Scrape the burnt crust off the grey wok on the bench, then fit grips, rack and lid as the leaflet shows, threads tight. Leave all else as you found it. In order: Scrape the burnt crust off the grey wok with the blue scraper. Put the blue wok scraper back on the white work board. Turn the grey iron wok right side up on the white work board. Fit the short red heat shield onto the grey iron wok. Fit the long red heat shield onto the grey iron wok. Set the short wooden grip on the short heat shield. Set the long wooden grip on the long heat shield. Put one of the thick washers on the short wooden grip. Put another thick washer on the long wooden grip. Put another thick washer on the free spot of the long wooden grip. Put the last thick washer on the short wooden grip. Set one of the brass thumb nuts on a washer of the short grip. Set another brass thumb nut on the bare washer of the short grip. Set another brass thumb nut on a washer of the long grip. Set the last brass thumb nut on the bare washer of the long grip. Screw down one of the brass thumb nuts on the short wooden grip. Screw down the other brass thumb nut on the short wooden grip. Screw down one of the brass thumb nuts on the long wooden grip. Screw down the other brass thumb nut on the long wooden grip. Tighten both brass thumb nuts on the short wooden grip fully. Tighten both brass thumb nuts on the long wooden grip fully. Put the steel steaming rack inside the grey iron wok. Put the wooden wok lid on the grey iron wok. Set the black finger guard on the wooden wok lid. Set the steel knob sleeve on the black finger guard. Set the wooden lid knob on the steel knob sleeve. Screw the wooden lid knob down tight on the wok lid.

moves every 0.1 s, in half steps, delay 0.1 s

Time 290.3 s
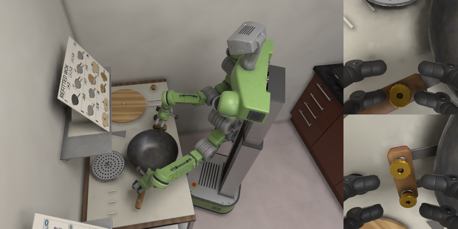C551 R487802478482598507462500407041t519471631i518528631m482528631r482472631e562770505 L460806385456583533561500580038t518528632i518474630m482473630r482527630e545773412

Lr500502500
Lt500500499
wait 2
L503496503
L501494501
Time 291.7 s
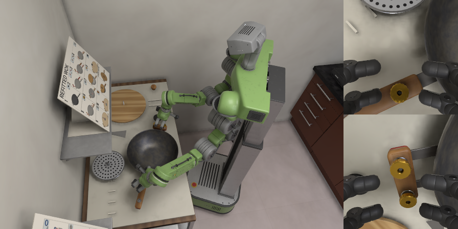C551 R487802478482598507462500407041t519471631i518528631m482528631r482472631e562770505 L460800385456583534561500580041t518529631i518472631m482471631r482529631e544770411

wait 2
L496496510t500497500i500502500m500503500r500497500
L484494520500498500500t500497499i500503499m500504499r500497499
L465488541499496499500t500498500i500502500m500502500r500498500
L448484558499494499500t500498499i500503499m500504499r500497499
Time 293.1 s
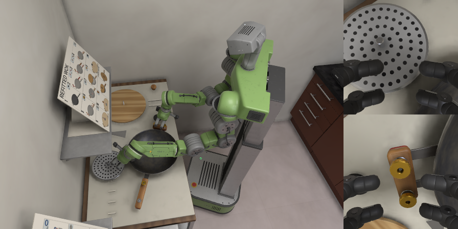C551 R487802478482598507462500407041t519471631i518528631m482528631r482472631e563770505 L425802420454584527550500586036t518526630i518474631m482474630r482526631e526770419

L421540587500490503500
L418534588500490503500
L417528589500490503500
L418522590500490503500
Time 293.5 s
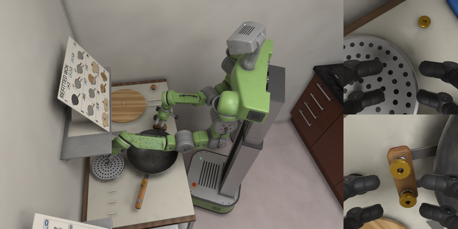C551 R487802478482598507462500407041t519471631i518528631m482528631r482472631e563770505 L410810435452584525546500589036t518526630i518474631m482474630r482526631e516769424

L421516587500490503500
L428512580500492503500
L444508563500494503500
L460508545500496503500
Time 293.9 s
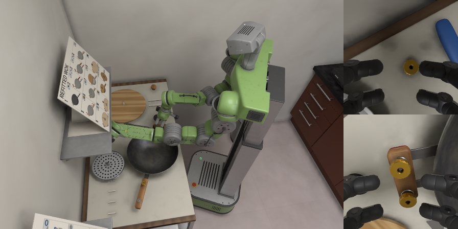C551 R487802478482598507462500407041t519471631i518528631m482528631r482472631e563770505 L391814454450584521540500592036t518526630i518474631m482474630r482526631e499761433

L479506522
L492504509501498501500
hold
hold
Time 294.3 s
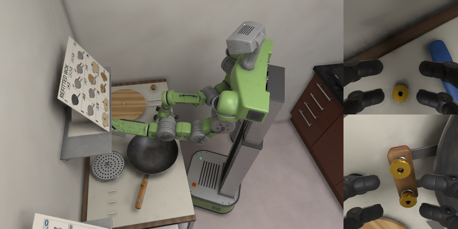C551 R487802478482598507462500407041t519471631i518528631m482528631r482472631e563770505 L387816459449584521538500593036t518526630i518474631m482474630r482526631e495760435

hold
hold
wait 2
L504504501e497488500
Re500494500 L504512501e499494501
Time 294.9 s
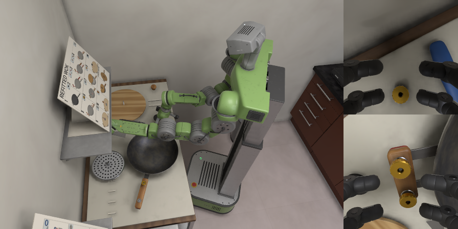C551 R487802478482598507462500407041t519471631i518528631m482528631r482472631e563769505 L387816459449584521538500593036t518526630i518474631m482474630r482526631e496759435

L507524501
L507534501
L504530501
L504524501
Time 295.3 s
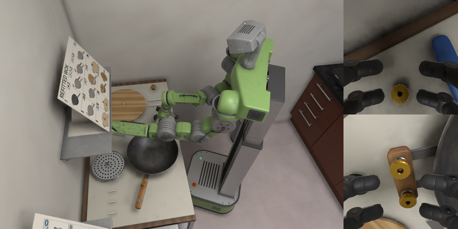C551 R487802478482598507462500407041t519471631i518528631m482528631r482472631e563769505 L387821459449584521538500593036t518526630i518474631m482474630r482526631e496760435

L504518501
L506516500
L503510500
L503504500
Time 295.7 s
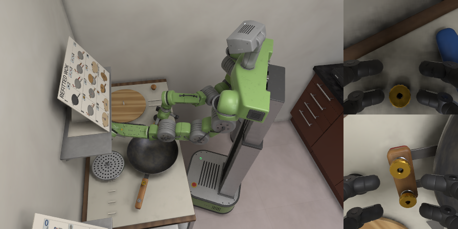C551 R487802478482598507462500407041t519471631i518528631m482528631r482472631e563769505 L388826459449584521538500593036t518526630i518474631m482474630r482526631e496762435

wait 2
Lt500497500i500503500m500503500r500497500
Lt500491500i500509500m500508500r500492500
Lt500497500i500503499m500503500r500496500
Lt500499499i500504498m500504498r500496498
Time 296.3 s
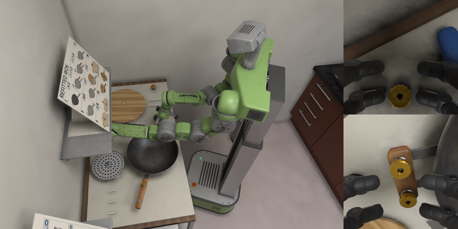C551 R487802478482598507462500407041t519471631i518528631m482528631r482472631e563769505 L388826459449584521538500593029t518522630i518477631m482477630r482524631e496762435

Lt500497498i500507496m500507496r500492496
L501500501t500493497i500511495m500511495r500488495
Lt500493497i500510496m500510496
Lt500495499i500507498m500510497r500490497
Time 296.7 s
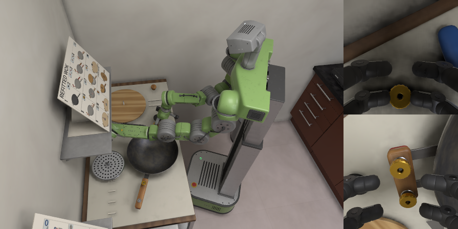C551 R487802478482598507462500407041t519471631i518528631m482528631r482472631e563769505 L388827459449584521538500593016t518517628i518485627m482482628r482517628e495762435

Lr500491497
Li500501500m500510496
L503498500
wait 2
Li500499501m500509496
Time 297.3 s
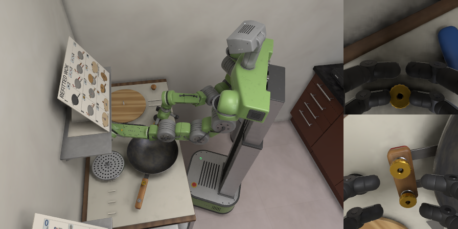C551 R487802478482598507462500407041t519471631i518528631m482528631r482472631e563769505 L388826459449584521538500593005t518512627i518492625m482483629r482517629e495762435

Lt500501500r500492497
Li500499501m500508496
Lr500493497
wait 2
Lr500492497
Lm500509496
L504496501
L503492500
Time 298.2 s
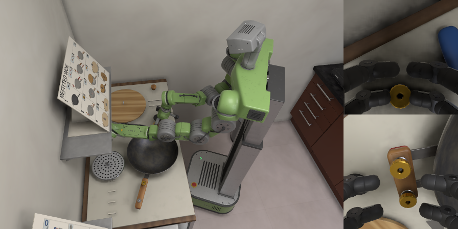C551 R487802478482598507462500407041t519471631i518528631m482528631r482472631e563769505 L388826459449584521538500593006t518513627i518491626m482483629r482517629e495762435

L503484500r500492496
L504474498
L514462485
L524454468500498500500
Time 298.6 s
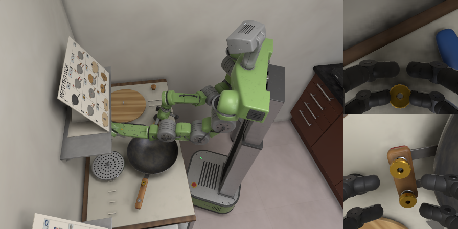C551 R487802478482598507462500407041t519471631i518528631m482528631r482472631e563769505 L388822457449584521538500593006t518513627i518491626m482482629r482517629e497762434

L542452443500494500500
L557456425500494500500
L568462410499492499500
L572468403499492499500
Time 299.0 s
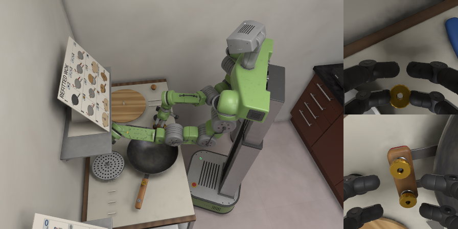C551 R487802478482598507462500407041t519471631i518528631m482528631r482472631e563769505 L397814446448583519535500594006t518513627i518491626m482482629r482517629e505764430

L575472400499492499500
L573472399500492500500
L573470399500492500500
L575470397500494497500
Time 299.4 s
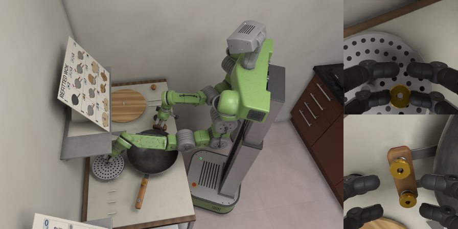C551 R487802478482598507462500407041t519471631i518528631m482528631r482472631e563769505 L413808423447583516528500596006t518513627i518491626m482482629r482517629e523769421

L576472399500494497500
L575472397499492499500
L573472399499492499500
L573470399499492499500
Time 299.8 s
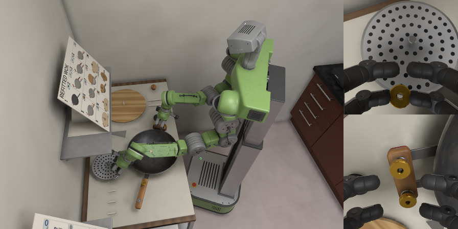C551 R487802478482598507462500407041t519471631i518528631m482528631r482472631e563769505 L427803404446583513524500597006t518513627i518491626m482482629r482517629e531769418

L576472399501492499500
L576474399501492499500
L573480399499492499500
L573488399499492499500
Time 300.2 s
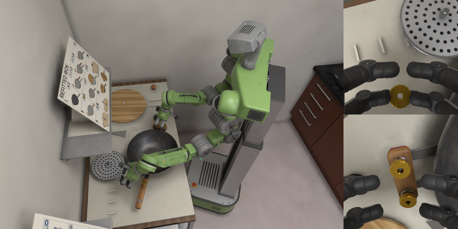C551 R487802478482598507462500407041t519471631i518528631m482528631r482472631e563769505 L442798384446583511519500598006t518513627i518491626m482482629r482517629e539767414

L571502404499492499500
L565514413500492500500
L552520430
L538520451499496499500
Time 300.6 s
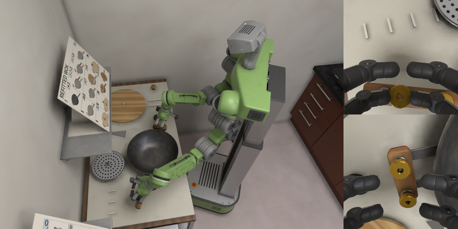C551 R487802478482598507462500407041t519471631i518528631m482528631r482472631e563769505 L456799364445583508514499599006t518513627i518491626m482482629r482517629e545768410

L522512474
L510506490
hold
hold
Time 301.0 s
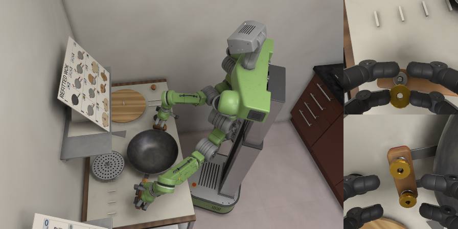C551 R487802478482598507462500407041t519471631i518528631m482528631r482472631e563769505 L459801360446584507513500599006t518513627i518491626m482482629r482517629e545768409

hold
L497500503
L490502505
L482506505
L479508505
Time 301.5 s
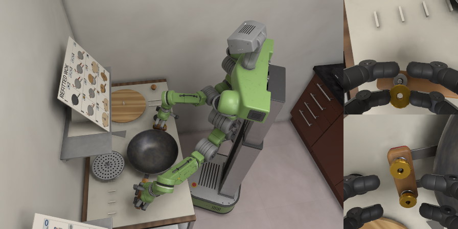C551 R487802478482598507462500407041t519471631i518528631m482528631r482472631e563769505 L457802360446584507513500599006t518513627i518491626m482482629r482517629e544768408

L485508505
L494506503
hold
hold
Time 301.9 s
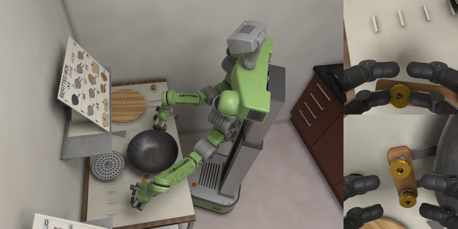C551 R487802478482598507462500407041t519471631i518528631m482528631r482472631e563769505 L454804361446584507513500599006t518513627i518491626m482482629r482517629e543769408

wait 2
L501498501
hold
Re499498499 L501500501e497512497
L501502501
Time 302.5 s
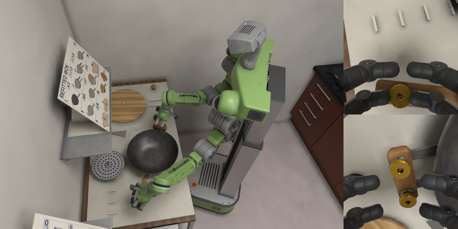C551 R487802478482598507462500407041t519471631i518528631m482528631r482472631e563769505 L454804361446584507513500599006t518513627i518491626m482482629r482517629e543770408

L501504501
L504504501
L504506501
L504506501
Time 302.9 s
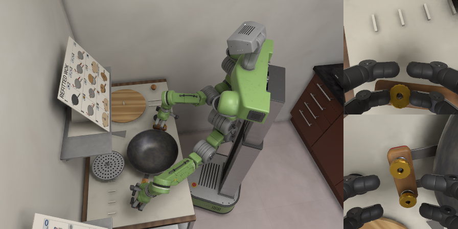C551 R487802478482598507462500407041t519471631i518528631m482528631r482472631e563769505 L454805361446584507513500599006t518513627i518491626m482482629r482517628e543771408

Lr500492497
L501500501
hold
hold
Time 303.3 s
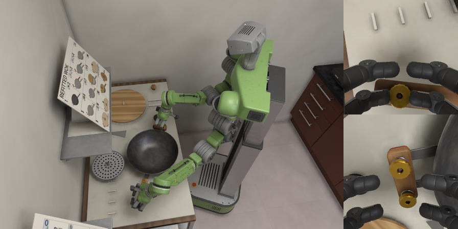C551 R487802478482598507462500407041t519471631i518528631m482528631r482472631e563769505 L454806361446584507513500599006t518513627i518491626m482482629r482517629e543771408

hold
Lt500502501i500497501m500506497r500495498
Lt500509502i500489503m500498499r500503500
Lt500514504i500483504m500491501r500510502
Lt500513503i500484503m500489501r500511502
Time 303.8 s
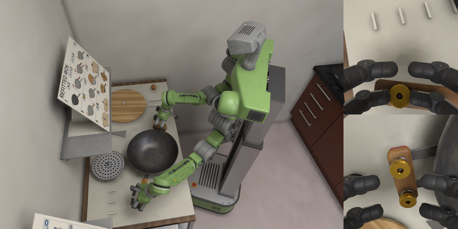C551 R487802478482598507462500407041t519471631i518528631m482528631r482472631e563769505 L454806361446584507513500599013t518516628i518487627m482482629r482518629e543771408

Lr500509501
Lm500496501
hold
Lt500499499
